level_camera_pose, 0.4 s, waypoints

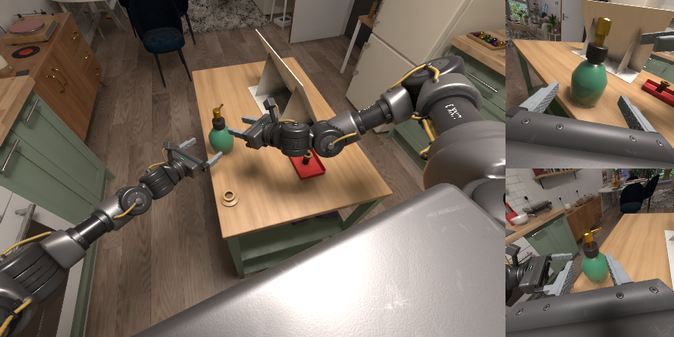R -45 475 503, -74 33 59, 63 0 78, 56. L -165 572 491, 53 22 82, 84 0 -54, 110. Base. Head -24 55. Camera 653, 0 82 58, 100 0 0
R489619376426533559563500578056 L459643373553522582584500446110 B500500500 E500500

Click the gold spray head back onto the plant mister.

R491618374426532559563500578056 L455636367553522582584500445110
